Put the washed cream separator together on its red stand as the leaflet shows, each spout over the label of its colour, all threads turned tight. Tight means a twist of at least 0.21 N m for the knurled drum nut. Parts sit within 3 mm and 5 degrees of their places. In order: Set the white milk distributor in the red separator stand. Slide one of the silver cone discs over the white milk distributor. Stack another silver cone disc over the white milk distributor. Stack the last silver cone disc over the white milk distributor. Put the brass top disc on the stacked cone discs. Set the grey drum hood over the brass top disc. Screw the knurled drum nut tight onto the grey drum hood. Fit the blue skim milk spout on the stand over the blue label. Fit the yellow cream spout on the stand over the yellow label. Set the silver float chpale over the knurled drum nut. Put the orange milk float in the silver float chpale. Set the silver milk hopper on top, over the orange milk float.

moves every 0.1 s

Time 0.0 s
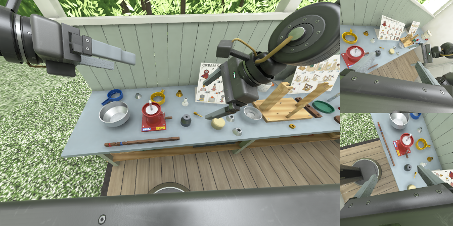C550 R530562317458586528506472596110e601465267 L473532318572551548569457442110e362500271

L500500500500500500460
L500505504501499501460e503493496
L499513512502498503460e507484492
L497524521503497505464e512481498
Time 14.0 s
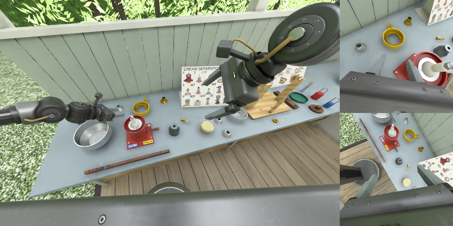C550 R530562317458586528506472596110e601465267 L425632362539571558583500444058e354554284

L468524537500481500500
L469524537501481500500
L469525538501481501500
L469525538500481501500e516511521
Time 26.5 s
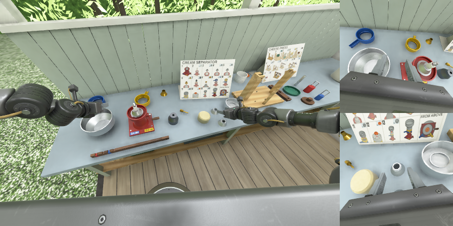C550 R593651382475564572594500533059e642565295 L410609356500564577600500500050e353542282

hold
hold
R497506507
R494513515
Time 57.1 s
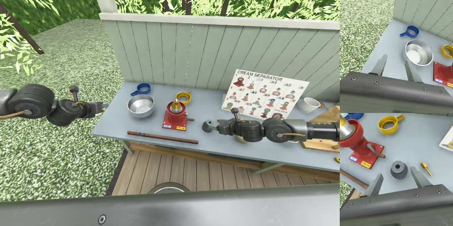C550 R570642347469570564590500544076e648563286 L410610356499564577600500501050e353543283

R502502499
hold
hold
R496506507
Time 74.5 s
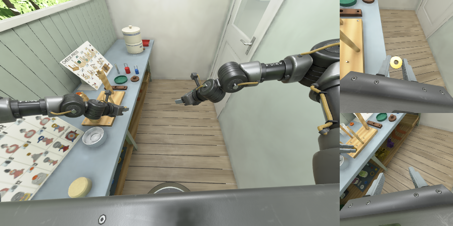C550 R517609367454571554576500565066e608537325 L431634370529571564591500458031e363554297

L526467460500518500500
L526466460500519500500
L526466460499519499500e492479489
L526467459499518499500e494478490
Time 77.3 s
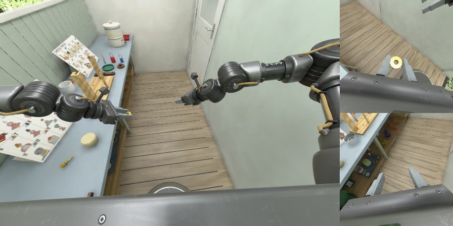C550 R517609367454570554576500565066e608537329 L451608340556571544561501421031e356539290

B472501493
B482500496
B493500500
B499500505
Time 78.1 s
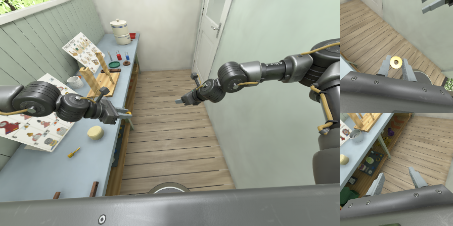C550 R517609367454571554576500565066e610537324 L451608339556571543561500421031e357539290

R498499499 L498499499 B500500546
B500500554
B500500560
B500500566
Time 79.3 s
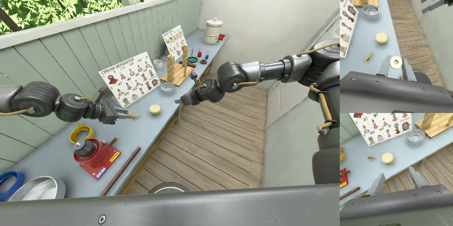C550 R516609367454571554576500565066e611537322 L450608339556571543561500421031e358539292

B500500585
B500500581
B500500578
B500500574
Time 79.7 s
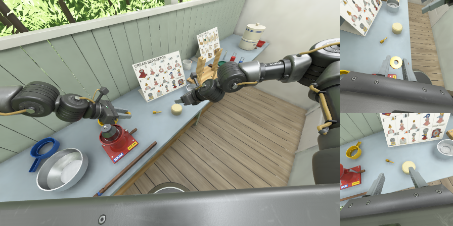C550 R516609367454571554576500565066e611537323 L451608339556571543561500421031e358539291

B500500570
B500500563
B500500557
B500500550
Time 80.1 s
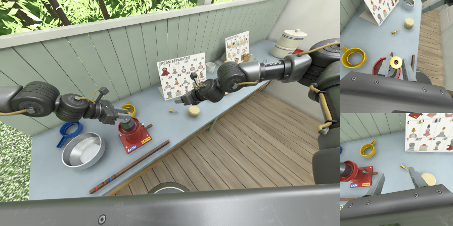C550 R516609367454571554576500565066e610537324 L451608339556571543561500421031e358539290

B500500543
R502500499 L502500500 B500500534
B500500526
R502500500 B500500517
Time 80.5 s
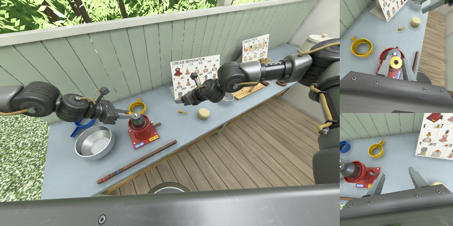C550 R517609367454571554576500565066e609537325 L451608339556571543561500421031e357539288

R502500500 L501499501 B500500508
hold
L501499500
hold
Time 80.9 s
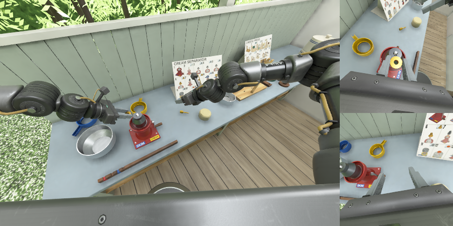C550 R517609367454571554576500565066e608537325 L451608339556571543561500421031e356539288

hold
L506500505500499500500
L513500511500498500500
L518501516500498500500
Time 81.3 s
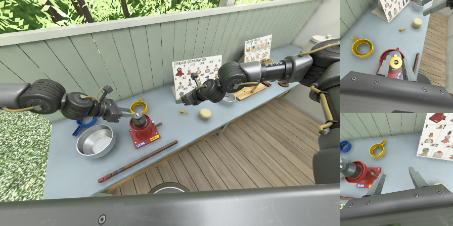C550 R517609367454571554576500565066e609537326 L454608342555571544562500422031e359539291

L519502516500498500500
L513505511500498500500
L506507506
L501509501
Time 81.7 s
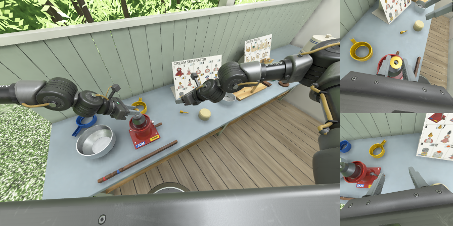C550 R517609367454571554576500565066e608537325 L459611346554571545564500423031e364540298

L500510500
L500510500
L500509500
L500506500
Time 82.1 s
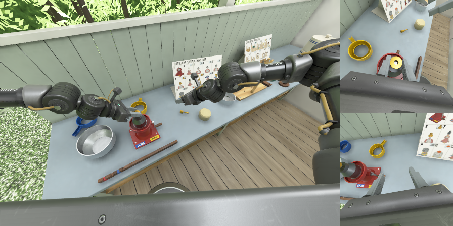C550 R517609367454571554576500565066e608537325 L459615346554571545564500423031e364543298

hold
hold
hold
L500500500500500500513
hold
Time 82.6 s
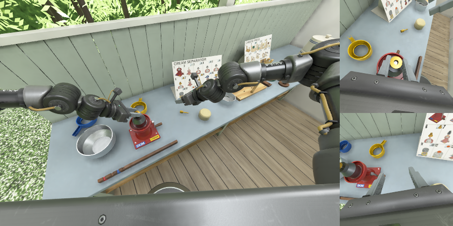C550 R517609367454571554576500565066e608537326 L459615346554571545564500423032e364543299

hold
hold
L500500499500500501500
L501500499498500503500
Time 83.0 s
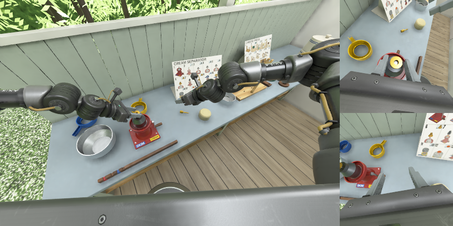C550 R517609367454571554576500565066e608537325 L459615346554571545564500423044e364543299

L501500500495500505500
L500501500492500509500e521475518
L500502500490500512500
L500501500489500514500
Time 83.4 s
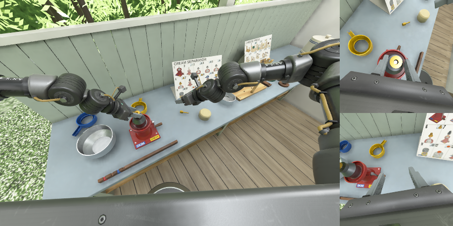C550 R517609367454571554576500565066e608537326 L459616346545581538564500423044e372535305

L499501499488500515500
L499501499488500515500
L499501499488500515500
L499501499488500514500
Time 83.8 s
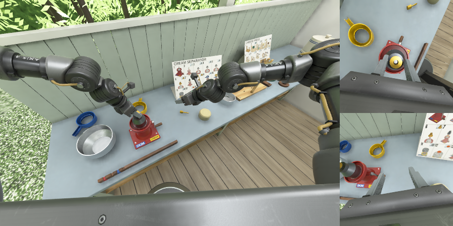C550 R517609367454571554576500565066e608537326 L459616346527594523564500423044e387525314

L498501499488500514500
L498501498488500514500
L499500499489500514500
L499500499491500512500
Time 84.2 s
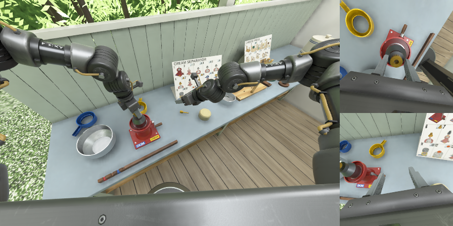C550 R517609367454571554576500565066e608537326 L458617346508599507564500423044e402519320

L499500499493496508500
L499500499496477504500e512500504
L499501499498458501500
L499501499500446500500
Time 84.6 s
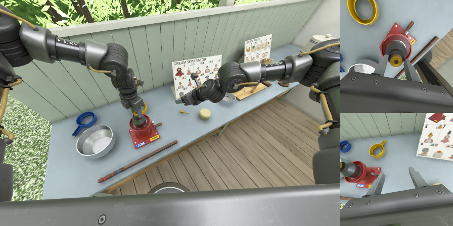C550 R517609367454571554576500565066e608537325 L457617345500600500584500445044e408519322

L500500500500444500500e497506501
L500499500500444500500
L500500500500447500500
L500500500500466500500
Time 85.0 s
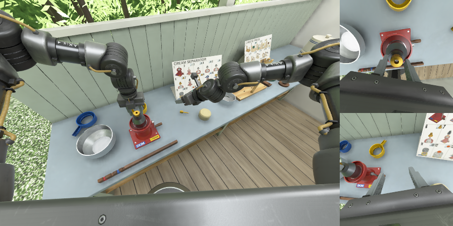C550 R517609367454571554576500565066e608537325 L457617345500600500598500521044e406522322

L500500500500487500500
hold
hold
L501500500500501500460
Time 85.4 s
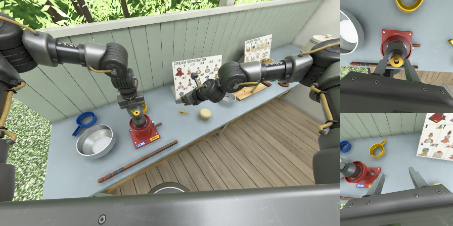C550 R517609367454571554576500565066e608537325 L458617345500600500595500532044e406523323

L500500500500500500460
L500500500500500500460
L500500500500500500460
hold
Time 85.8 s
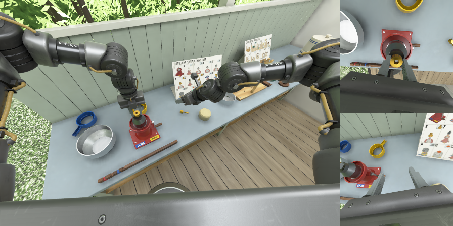C550 R517609367454571554576500565066e608537326 L458617345500600500595500532031e406523323

hold
L500500500500504500500
L500500500500522500500
L500500500500541500500
L500500500500552500500e504490498
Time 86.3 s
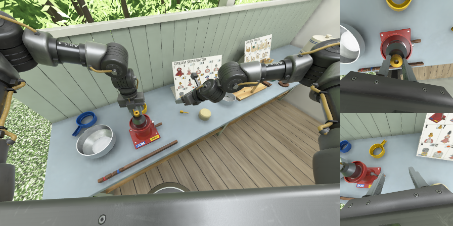C550 R517609367454571554576500565066e608537326 L458617345500600500600500503031e407522323

L500500500500554500500
L500500500500554500500
L500500500500554500500
L500500500500554500500e505490498
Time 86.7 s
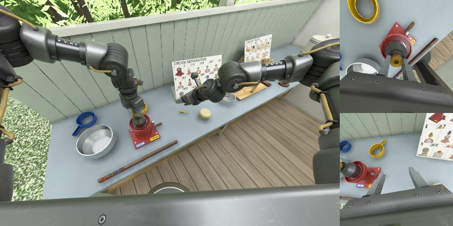C550 R517609367454571554576500565066e608537325 L458617345500600500574500433031e408518322

L500500500500555500500
L500500500500554500500
L500500500500554500500
L500500500500555500500
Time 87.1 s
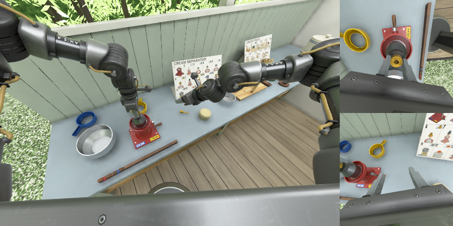C550 R517609367454571554576500565066e608537326 L458617345500600500506500400031e411515321

L500500500500555500500
L500500500500554500500e500498500
L500500500500554500500
L500500500500554500500
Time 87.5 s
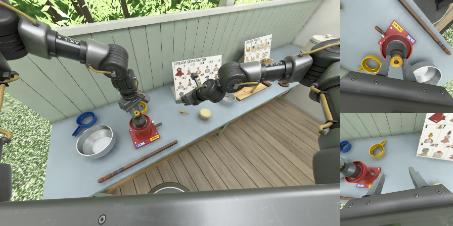C550 R517609367454571554576500565066e608537325 L458617345500600500434500425031e411514321

L500500500500550500500
L500500500500532500500
L500500500500514500500
hold
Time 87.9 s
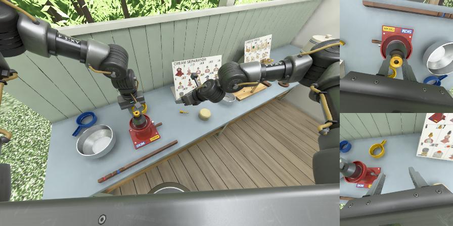C550 R517610367454571554576500565066e608538326 L458617345500600500407500464031e413512321

hold
L500500500500499500511
hold
hold
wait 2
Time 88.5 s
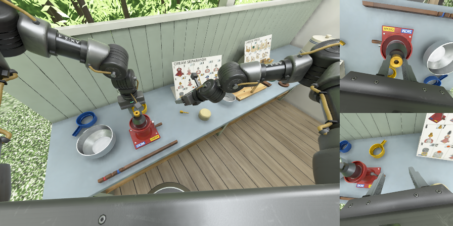C550 R517609367454571554576500565066e608537326 L458617345500600500407500464031e413512321

hold
L500500500500497500500
L500499500500478500500
L500499500500456500500
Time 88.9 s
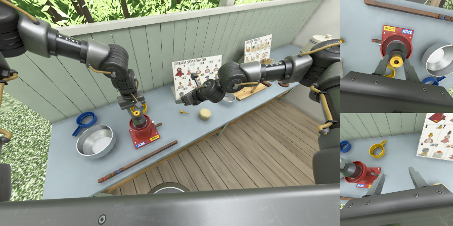C550 R517610367454571554576500565066e608537326 L458617345500600500412500453042e412513321

L500500499500445500500
L500501499500443500500e494507501
L500500500500443500500
L500500500500443500500
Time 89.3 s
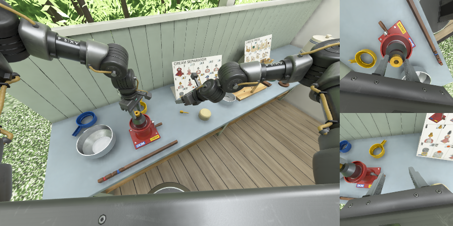C550 R517609367454571554576500565066e608537325 L458617345500600500472500404042e410516321

L500500500500442500500
L499500500500443500500
L500500500500443500500e496506501
L500500500500444500500
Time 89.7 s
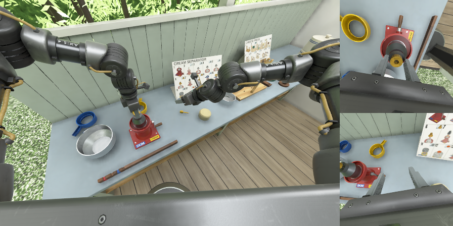C550 R517609367454571554576500565066e608537325 L458617345500600500552500414042e408520322

L500500499500443500500
L500500499500442500500
L500500499500442500500
L500500500500443500500e499505501
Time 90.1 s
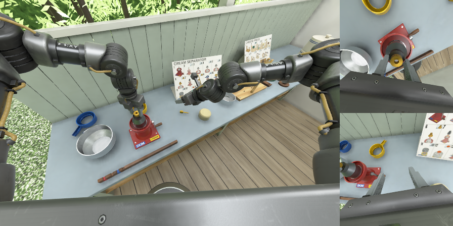C550 R517609367454571554576500565066e608537325 L458617345500600500598500480042e406524323

L500500500500444500500
L500499500500442501500e500499500
L500500500500442500500e502498500
L501500500500444500500
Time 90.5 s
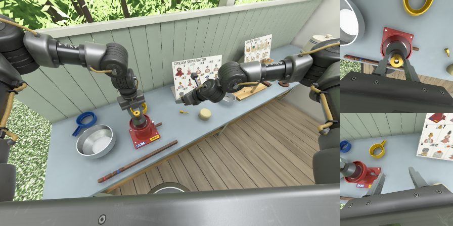C550 R517609367454571554576500565066e608537325 L458617345500600500582500557042e406524323

L500500500500443500500e500503501
L500500500500442500500e502497500
L500500500500442500500
L500500499500443500500e499503500
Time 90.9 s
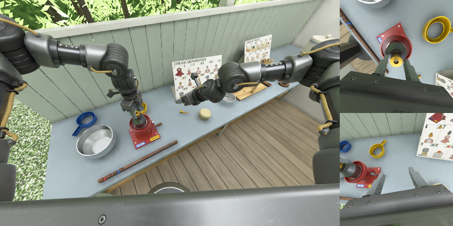C550 R517610367454571554576500565066e608538325 L458617345500600500514500599042e406524323

L500500499500443500500e501500500
L500499500500442500500e501495499
L500499500500443500500
L500500500500443500500
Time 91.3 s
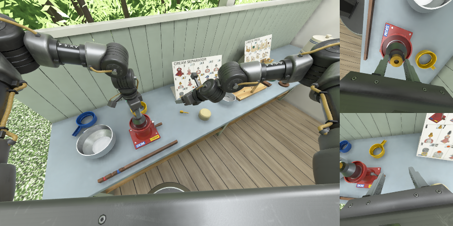C550 R517609367454571554576500565066e608537325 L458617345500600500437500578042e406524323

L500500500500443499500e498503500
L499500500500446500500e501495499
L499500500500466500500
L501500499500486500500
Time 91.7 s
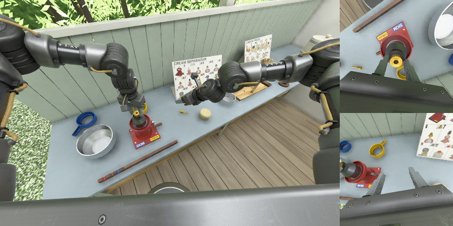C550 R517609367454571554576500565066e608537325 L458617345500600500402500520042e406524323

hold
L500500500
hold
hold
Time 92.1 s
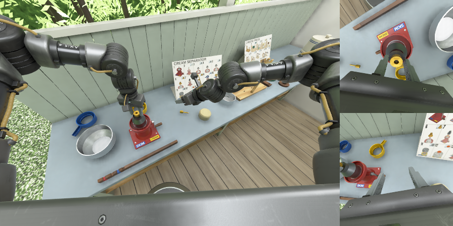C550 R517609367454571554576500565066e608537325 L458617345500600500402500518042e406525323

L500500500500500500460
L500500500500500500460
L500500500500500500460
L500499500500500500465
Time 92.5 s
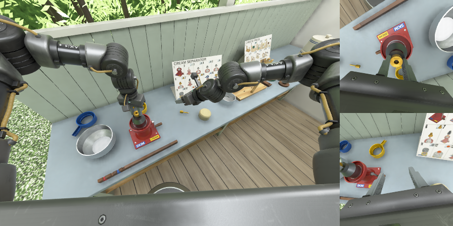C550 R517609367454571554576500565066e608537325 L458617345500600500402500517031e406525323

hold
hold
L500499500500512500500
L500500500500534500500e502493499
L500500500500551500500
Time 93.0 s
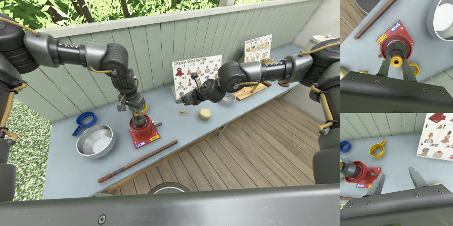C550 R517609367454571554576500565066e608537326 L458617345500600500412500547031e406524323

L500500500500556500500
L500500500500557500500e504490498
L500500500500558500500
L500500500500558500500
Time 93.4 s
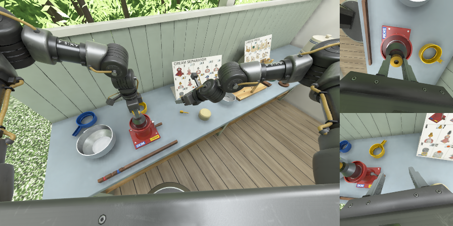C550 R517609367454571554576500565066e608537326 L458617345500600500473500596031e408520322

L500500500500558500500e505490498
L500500500500558500500
L500500500500558500500
L500500500500557500500
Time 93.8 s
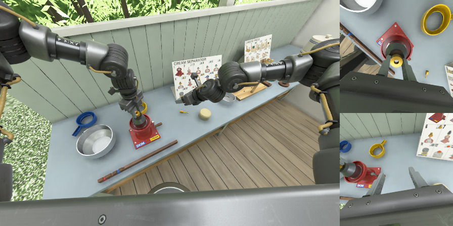C550 R517609367454571554576500565066e608537326 L458617345500600500553500585031e409516322

L500500500500558500500e506490498
L500500500500557500500
L500500500500557500500e501498500
L500500500500557500500
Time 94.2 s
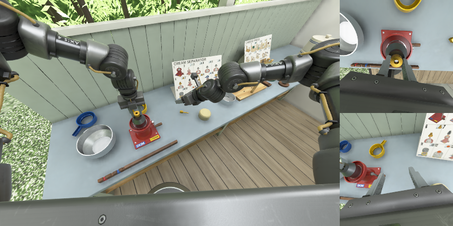C550 R517609367454571554576500565066e608538326 L457617345500600500598500520031e411514321

L500500500500558500500
L500500500500558500500e499502500
L500500500500557500500
L500500500500558500500
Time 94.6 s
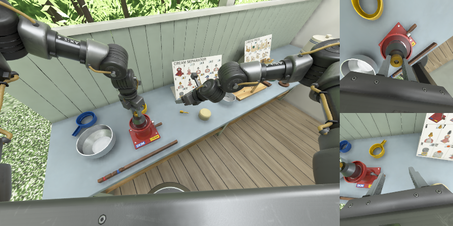C550 R517609367454571554576500565066e608537325 L458617345500600500581500441031e411514321

L500500500500558500500e500502501
L500500500500557500500
L500500500500557500500
L500500500500558500500e499501500
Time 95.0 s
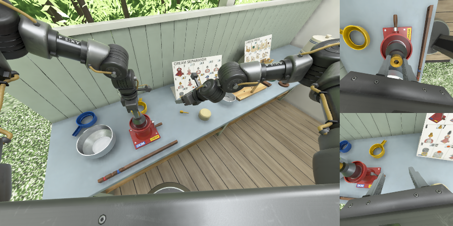C550 R517609367454571554576500565066e608537326 L458617345500600500512500401031e412513321

L500500500500557500500
L500500500500557500500
L500500500500558500500e498500500
L500500500500557500500
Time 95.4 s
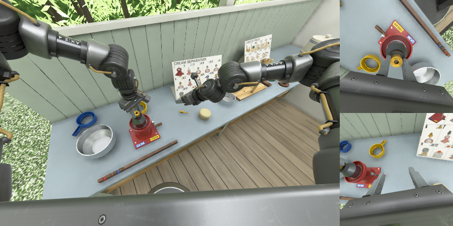C550 R517609367454571554576500565066e608537326 L457617345500600500436500423031e411514321

L500500500500557500500
L500500500500545500500
L500500500500523500500
hold
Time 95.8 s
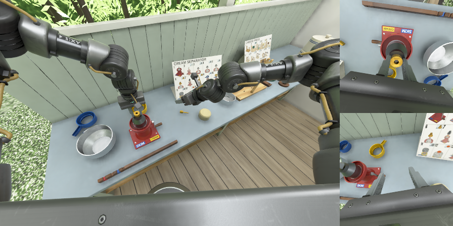C550 R517609367454571554576500565066e608537326 L457617345500600500406500465031e412513321

L500499500500501500500
hold
hold
L500499500500500500511
hold
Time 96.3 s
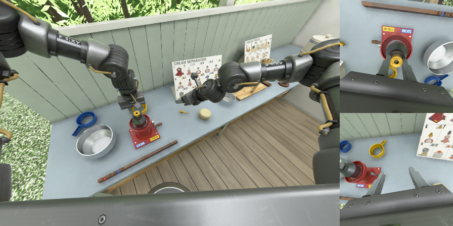C550 R517609367454571554576500565066e608537325 L458617345500600500406500465034e413512321

hold
L500500499
L500500499500488500500
L500500500500466500500
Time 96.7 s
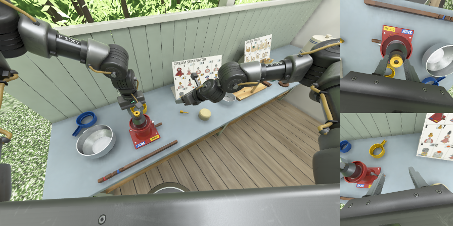C550 R517609367454571554576500565066e608537326 L458617345500600500411500454042e412513321

L500500500500449500500
L500501500500443500500
L500500500500443500500
L500500499500443500500e495507501
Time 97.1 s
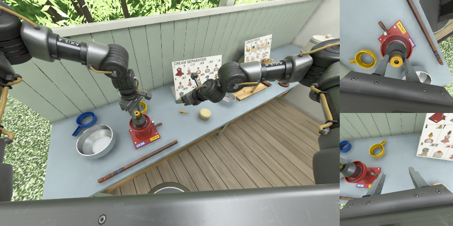C550 R517609367454571554576500565066e608537325 L458617345500600500471500404042e410517322

L500500499500442500500
L500500500500442500500
L500500500500443500500
L500500500500443500500
